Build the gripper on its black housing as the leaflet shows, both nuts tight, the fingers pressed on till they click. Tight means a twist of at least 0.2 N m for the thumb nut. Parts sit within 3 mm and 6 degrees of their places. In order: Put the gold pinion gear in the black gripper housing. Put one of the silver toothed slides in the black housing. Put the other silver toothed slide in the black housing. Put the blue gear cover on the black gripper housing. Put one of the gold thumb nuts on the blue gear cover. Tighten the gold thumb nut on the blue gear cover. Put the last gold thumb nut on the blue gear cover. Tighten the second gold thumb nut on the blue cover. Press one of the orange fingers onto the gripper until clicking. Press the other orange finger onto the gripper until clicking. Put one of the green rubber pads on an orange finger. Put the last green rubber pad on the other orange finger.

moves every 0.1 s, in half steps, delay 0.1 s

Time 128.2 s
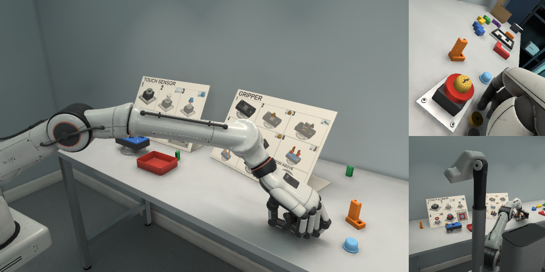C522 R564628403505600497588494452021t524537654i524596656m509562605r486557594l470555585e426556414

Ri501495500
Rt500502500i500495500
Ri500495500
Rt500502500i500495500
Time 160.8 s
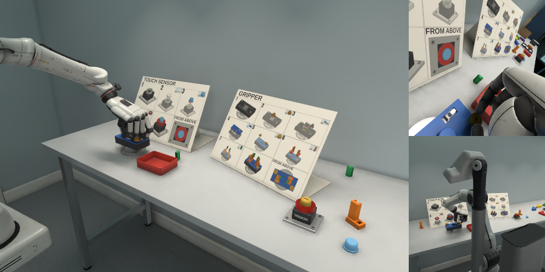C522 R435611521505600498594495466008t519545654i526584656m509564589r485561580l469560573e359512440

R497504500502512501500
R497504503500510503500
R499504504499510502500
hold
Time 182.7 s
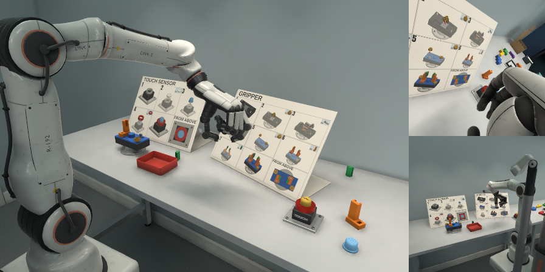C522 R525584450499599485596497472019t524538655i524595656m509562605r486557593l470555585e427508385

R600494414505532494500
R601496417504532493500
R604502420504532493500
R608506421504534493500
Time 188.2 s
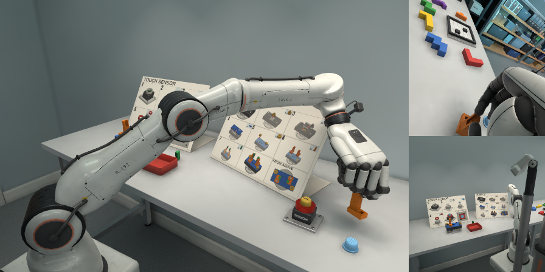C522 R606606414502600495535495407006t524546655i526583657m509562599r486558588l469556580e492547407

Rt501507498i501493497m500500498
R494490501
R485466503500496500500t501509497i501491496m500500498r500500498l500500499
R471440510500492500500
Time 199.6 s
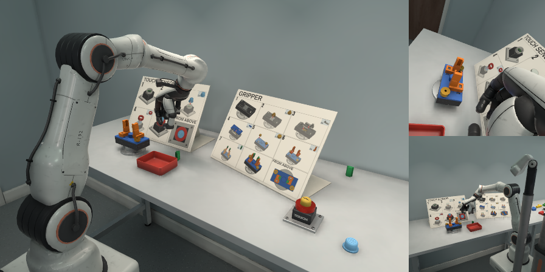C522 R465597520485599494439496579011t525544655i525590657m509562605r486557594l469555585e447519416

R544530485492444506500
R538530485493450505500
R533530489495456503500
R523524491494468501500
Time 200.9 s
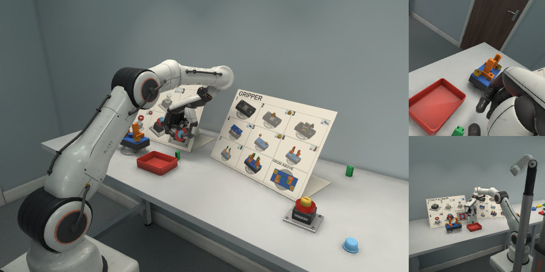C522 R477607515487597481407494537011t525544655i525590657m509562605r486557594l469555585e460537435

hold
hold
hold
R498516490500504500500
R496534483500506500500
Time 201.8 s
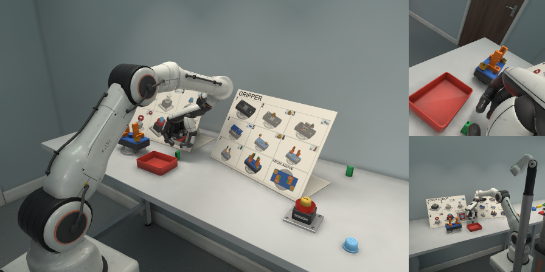C522 R476617512486597481409495541011t525544655i525590657m509562605r486557594l469555585e459534432

R500526497
R498520499
R498510499500500500500
hold
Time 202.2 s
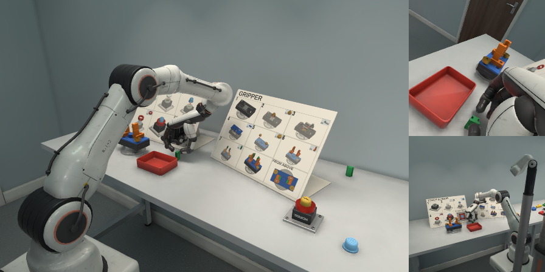C522 R476621512486597481409495542011t525544655i525590657m509562605r486557594l469555585e460535432

hold
Rt500502500i501497500
R501498498t500505500i501495500
Ri501495500
Ri500494500
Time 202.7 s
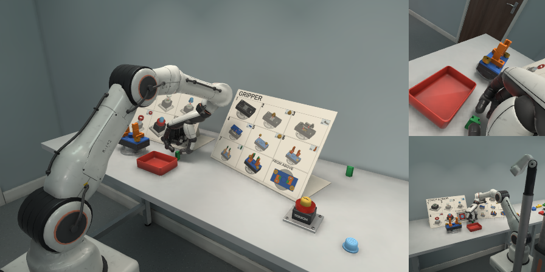C522 R476621512486597481409495541006t525547655i526587657m509562605r486557594l469555585e460535432

Rt500502500i500495500
Rt500502500i500494500
Rt500503500i501494500
Rt500504500i501494500
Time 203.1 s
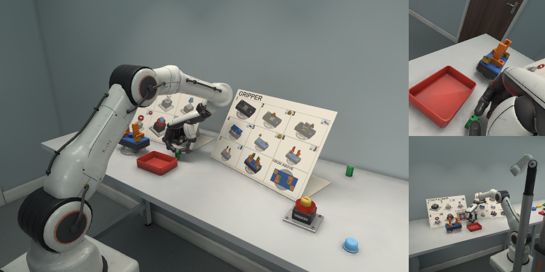C522 R476621512486597481409495541000t525550655i526580657m509562605r486557594l469555585e460535432

Rt500500499i500499499
Rt500502498i500497497m500500499r500500499l501500499
Rt500503498i500496497m500500496r500500496l501501497
Rt500505498m500499495r500500496l501501496
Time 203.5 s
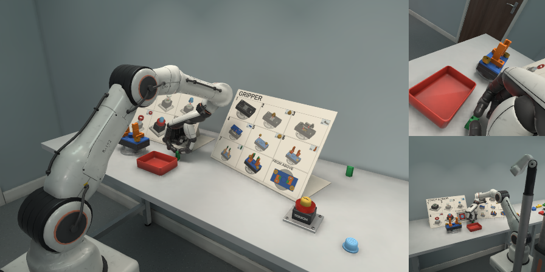C522 R476621512487597481409495541000t525550655i526578657m509562605r486557593l470555584e460535432

R500496497m500500495r500500496l501500496
R500490497m500500496r500501496l500501497
R500480497i501496498m500501496l500501497
R498464499502500501500i501495498r500501497
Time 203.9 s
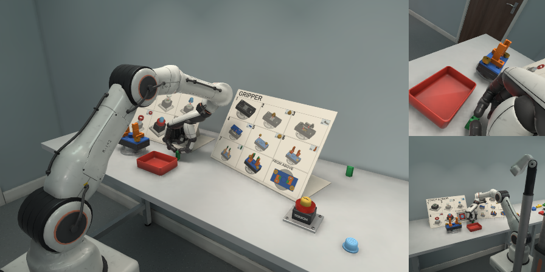C522 R476620512486597481409495542000t524550655i526578657m509562598r486557587l470557579e459534432

R498454499t501506498m500500497r500501497l500501498
R500466497m500500497r500501497l500501497
Ri501494497m500501497r500501497
Rt501507497i501493496m500501497r500501497l501501498
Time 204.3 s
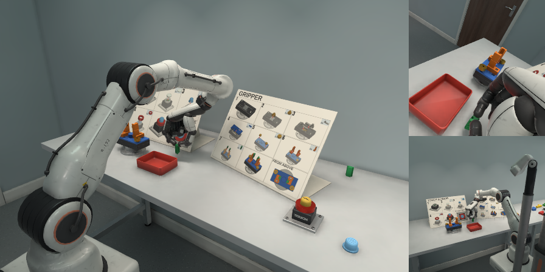C522 R476613512486597482409495542000t524551655i526578657m509563594r486558584l469558576e459533431

hold
R496496502t501508497i501492496m500500497r499502498l500501498
R487480515500504500500
R473460532500508500500
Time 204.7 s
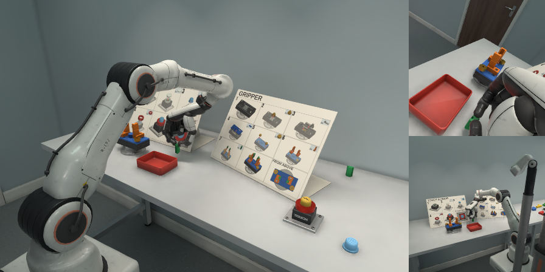C522 R475613512486597482409495542000t524551655i526578657m509563591r486560581l469559574e458533431

R450438547501512498500m500501499r500501498
R433428556501514498500
R423424558500512500500
R418428557500512500500
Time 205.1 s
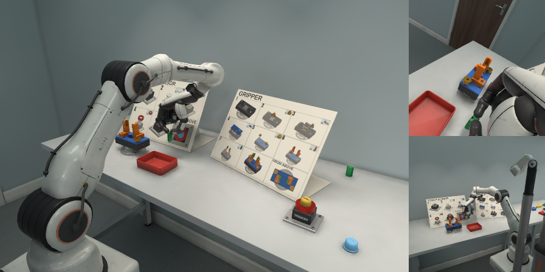C522 R464599523485597482413496550000t524551655i526578657m509564589r486561580l469559573e453532434

R411434553500512500500
R404438550500514500500
R396450546502514501500
R396464541503514500500
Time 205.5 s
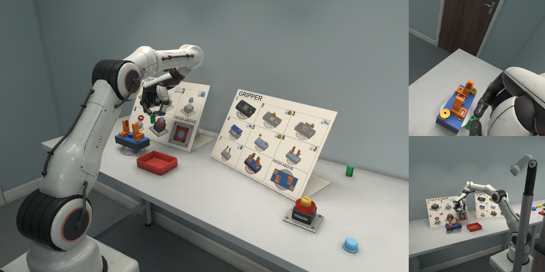C522 R444586536484597482419497558000t524551655i526578657m509564589r486561580l469559573e445531436

R401480532503512500500
R414494519504510501500
R438502508504506501500
R459504502503504503500
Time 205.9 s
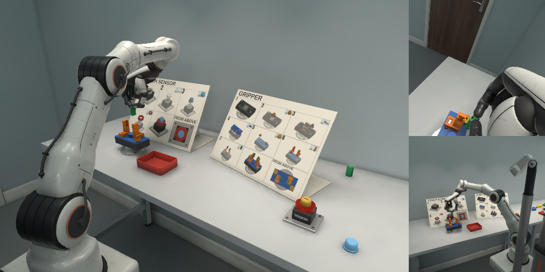C522 R424583542483597483423498564000t524551655i526578657m509564589r486561580l469559573e437528435

R482504500
R494500498502502501500
hold
hold
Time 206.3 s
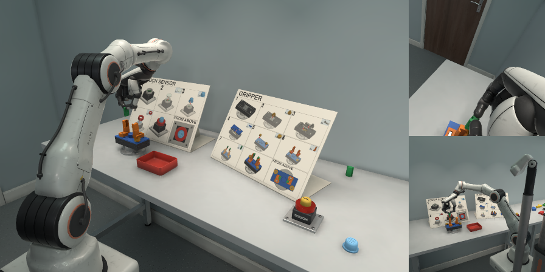C522 R420584543482597484424497565000t524551655i526578657m509564589r486561580l469559573e436527434

hold
R502498494
R502500491500498500500
R502500488
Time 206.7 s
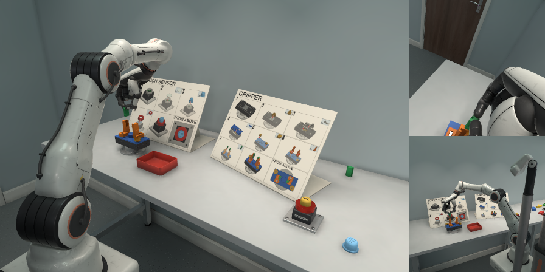C522 R420584542482597484424497565000t524551655i526578657m509564589r486561580l469559573e436527434

R502502488497498500500
R503502490
R502506494497500500500
R501506496497500500500
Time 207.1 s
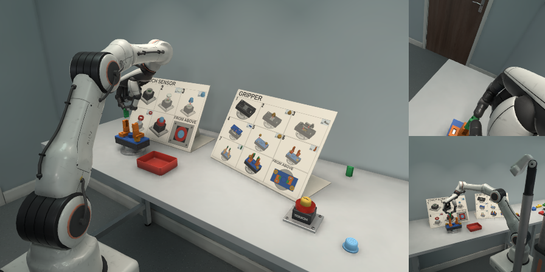C522 R421585541482597483423498564000t524551655i526578657m509564589r486561580l469559573e436527434

R501506496
R501506496
R500506497
R500508497
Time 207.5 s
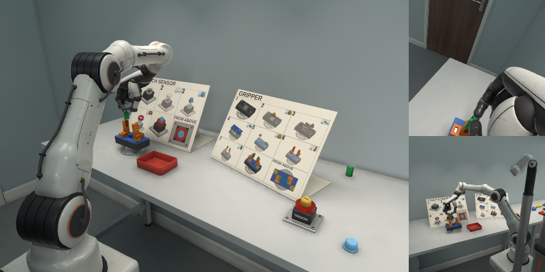C522 R421587540482597482423498564000t524551655i526578657m509564589r486561580l469559573e436527434

R500510497
R503508497
R503508497
R501510498
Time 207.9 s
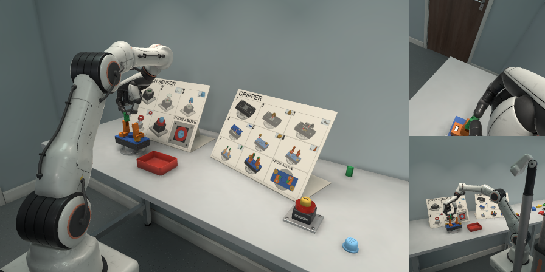C522 R421590540482597482423498564000t524551655i526578657m509564589r486561580l469559573e436527434

R500510497
R500508497
R500506497
R500508497
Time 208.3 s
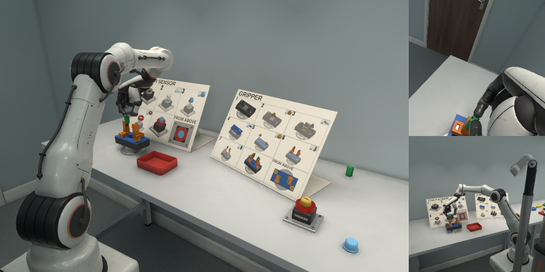C522 R421592540482597482423498564000t524551655i526578657m509564589r486561580l469559573e436527434

R500508497
R501508496
R501508496
R501508498
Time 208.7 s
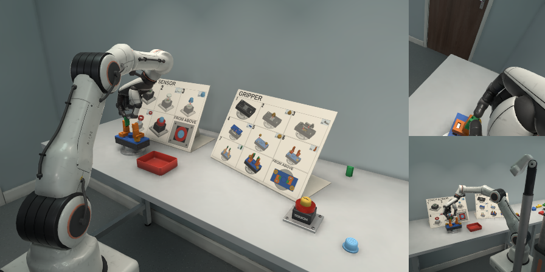C522 R420594540482597482423498564000t524551655i526578657m509564589r486561580l469559573e436527434

R501506498
R500504497
hold
R500498497
hold
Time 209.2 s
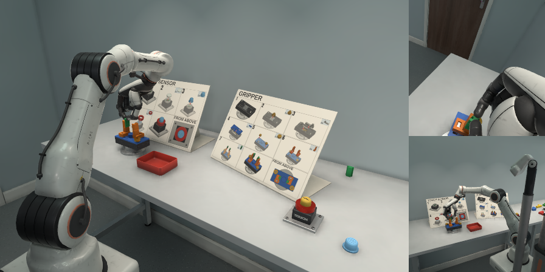C522 R420595540482597482423498564000t524551655i526578657m509564589r486561580l469559573e436527434

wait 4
Rt501507497i501493497
Rt501503499i501497499
Rt500499500i500501500
hold
Rt500498500i500502500
Rt500497500i500503500
Rt500495500i499504500
Ri499507500m500498507r500497504l501497504
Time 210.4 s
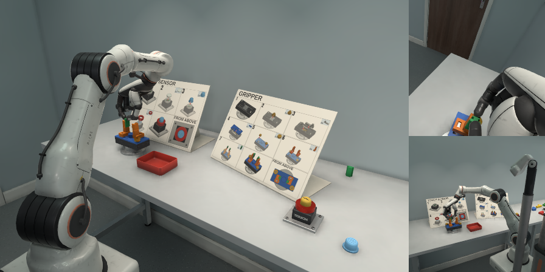C522 R420595540482597482423498564005t524547655i526582658m509564589r486561580l469559573e436527434

Rt500499500i499505499m500497510r500495506l500498504
Rm500498511r500498508l501498508
Rm500500504r500499505l501499506
R501492498m500500503r500500503l500500504
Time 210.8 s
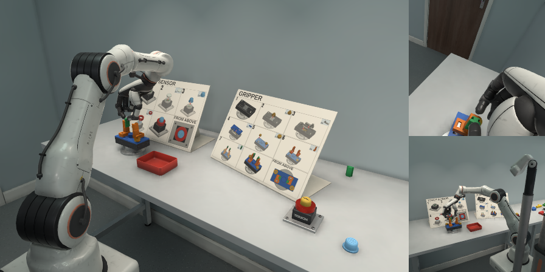C522 R420595540482597482423498564008t524546655i525587657m509561601r486557588l469556581e436527434

R503484497m500500503r500500503l500500502
R503476497r500500503l501500502
R500468497m499501503r500500503
R505466497r500500503l501500502
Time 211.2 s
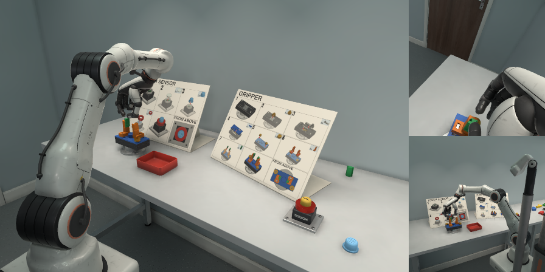C522 R421591540482597482423498564007t524546655i525588657m509561604r486557592l470556583e436527434

R514466493l500499501
R515476494i500499500m500500501
hold
hold
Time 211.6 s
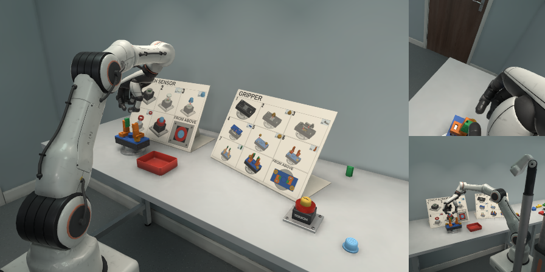C522 R423586540482597482423498564008t524546655i525588657m509561605r486557594l469555584e437527433

R500498497
hold
hold
R529488493503502497500t500496500i500503500
R561476489504504495500t500493500i499507500
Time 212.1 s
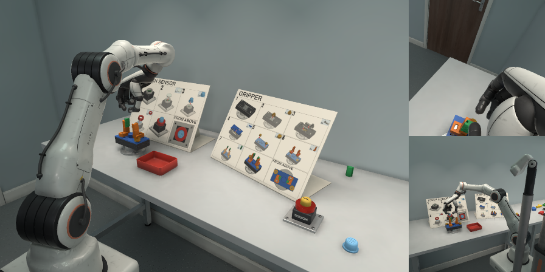C522 R425586539483597482424499565009t524545655i525588657m509561605r486557594l469555584e437526433

R591462482507506495500
R609458479509508492500
R619452477512510492500
R619450477512510489500i500500499
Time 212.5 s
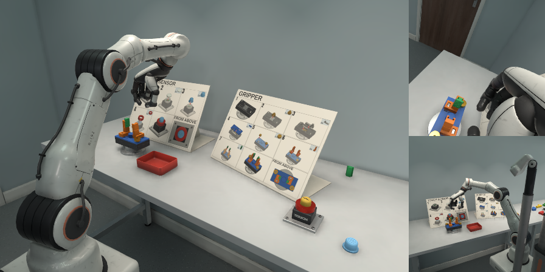C522 R447577536487599490428497569018t524539655i524595657m509562605r486557594l469555584e443524428

R616452477512510486500
R613452480512510486500
R615446484514510486500
R616446490513510485500
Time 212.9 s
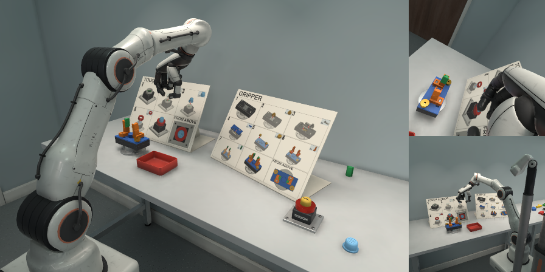C522 R473566532496600501433496574018t524539655i524594656m509562605r486557594l469555584e449524424

R613446496513510485500
R607448500513510485500
R591456503512508486500
R566466505507506488500
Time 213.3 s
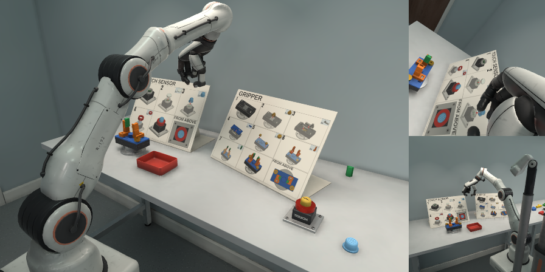C522 R497555533506599510438496578018t524539655i524594656m509562605r486557594l469555584e459530427

R535482505504504493500
hold
hold
hold
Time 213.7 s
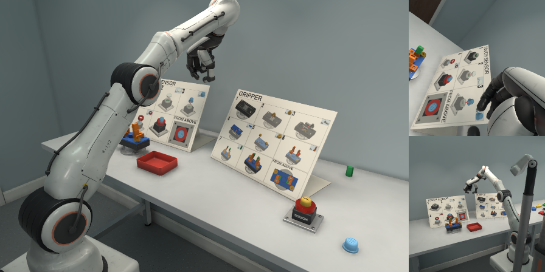C522 R502553534509599512439496579018t524539655i524594656m509562605r486557594l469555584e462533429

hold
hold
hold
R498498499
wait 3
B500498500
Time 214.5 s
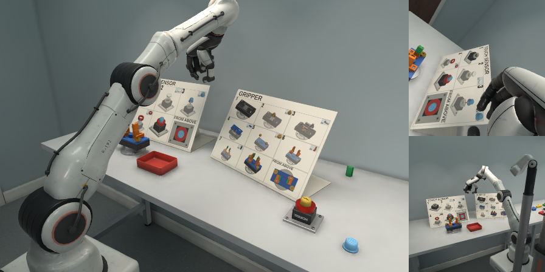C522 R501553534510599512439497579018t524539655i524594656m509562605r486557594l469555584e462533429

B499491500
B498482500
B497472500
B496463499
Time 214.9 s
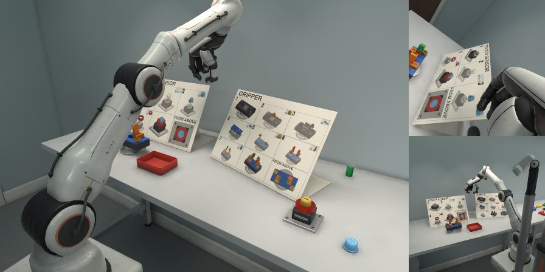C522 R507553530510599511439497579018t524539655i524594656m509562605r486557594l469555584e467533425

B496455499
B495447500
B494443500
B494438499
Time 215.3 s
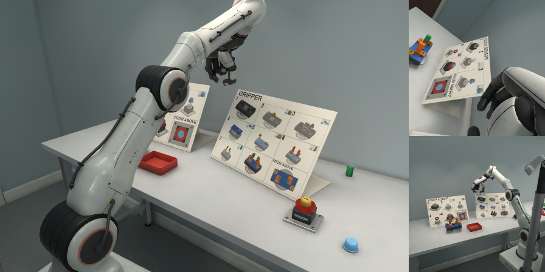C522 R525553517510599511439497580018t524539655i524594656m509562605r486557594l469555584e486533412

B494434499
B493432499
B493433499
B493434499
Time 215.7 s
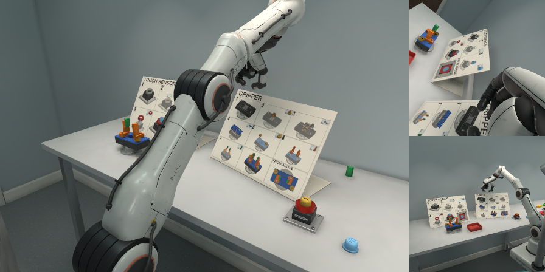C522 R550553499510599511440497580018t524539655i524594656m509562605r486557594l469555584e510533394

B494436500
B494440500
B494445499
B495452499
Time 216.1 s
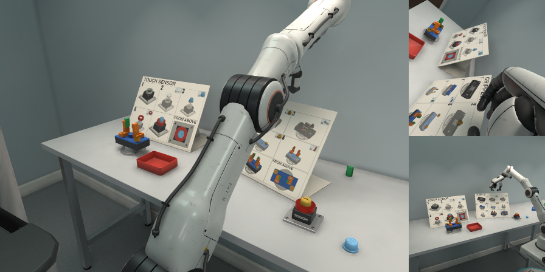C522 R572553483509599512440496580018t524539655i524594656m509562605r486557594l469555584e532533379

B496459500
B497468500
B498477499
B499486499
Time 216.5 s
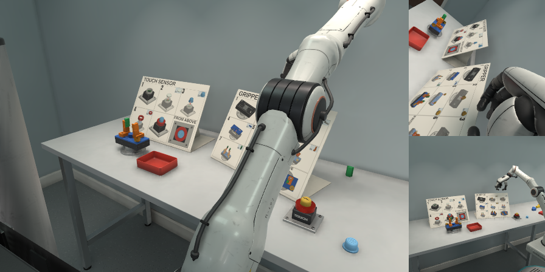C522 R585553474509599512440496580018t524539655i524594656m509562605r486557594l469555584e544533370

hold
hold
hold
hold
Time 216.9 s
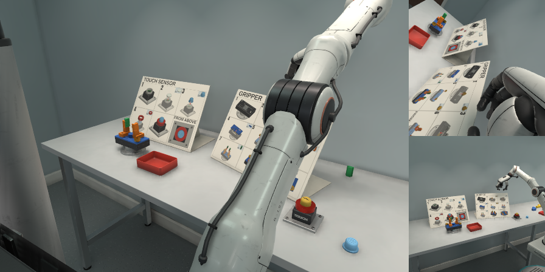C522 R585553474510599511440497580018t524539655i524594656m509562605r486557594l469555584e545533369

hold
R525492495504502495500
R556488492508506491500
R588500495513506487500
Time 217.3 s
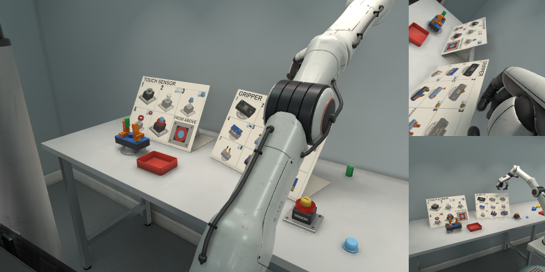C522 R592552473513598514442497581018t524539655i524594656m509562605r486557594l469555584e547534369

R604518504516504484500
R606542510514500483500
R599562515514496483500
R587580518513494485500
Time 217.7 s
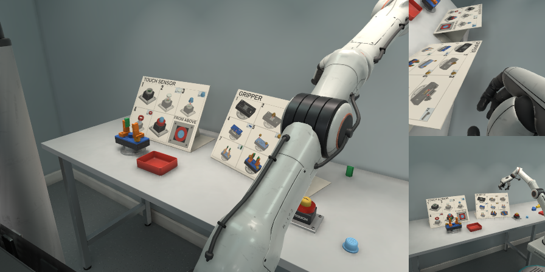C522 R614560476524594523441495580018t524539655i524594656m509562605r486557594l469555584e555541370

R577592517513492485500
R564602514513488487500
R554610511513486487500
R540614508512484489500
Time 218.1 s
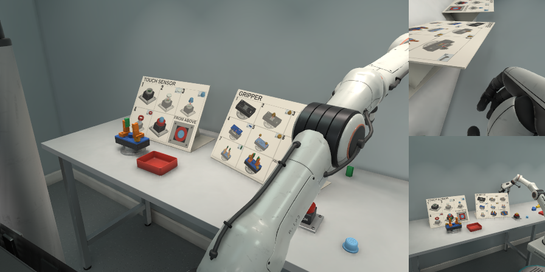C522 R629582479530589533434494575018t524539655i524594656m509562605r486557594l469555584e560544368

R529616503511484491500
R518604497509484492500
R509586495505486494500
R502564494504490495500
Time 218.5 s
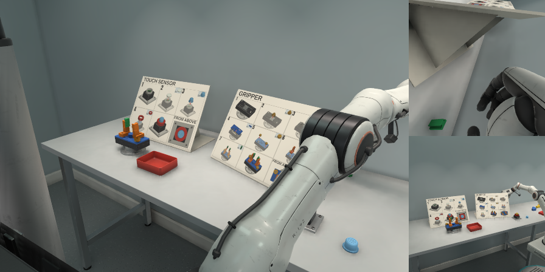C522 R634605480530586542425494565018t524539655i524594656m509562605r486557594l469555584e563547368

R498544493503494497500
R497518495
hold
R498498499
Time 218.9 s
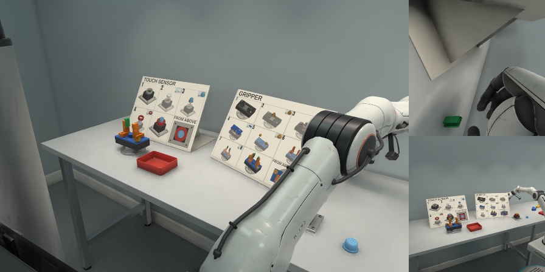C522 R633611479530585544423494563018t524539655i524594656m509562605r486557594l469555584e563547367

hold
R498500499
R501514498
R503528497500504500500
R503534497
